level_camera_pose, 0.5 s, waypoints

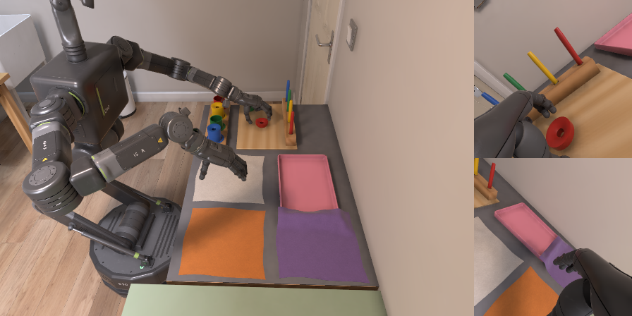R -68 679 688, 0 100 0, 99 0 12, 96, tips 15 -12 123, 21 106 124, 4 106 125, -13 107 122, -28 104 102. L 68 850 1199, 31 95 -1, -95 31 5, 70, tips 15 -4 124, 23 -89 126, 7 -89 125, -10 -40 66, -21 -39 60. Base. Camera 891, -2 67 74, 100 4 0
R483670422500600500599500512096t500500500i500500500m500500500r500500500l500500500 L517713550531595499405531505070t500500500i500500500m500500500r500500500l500500500 B500500500

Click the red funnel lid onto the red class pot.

L518713550524597499403524503073t500502500i500498500m500498500r500500499
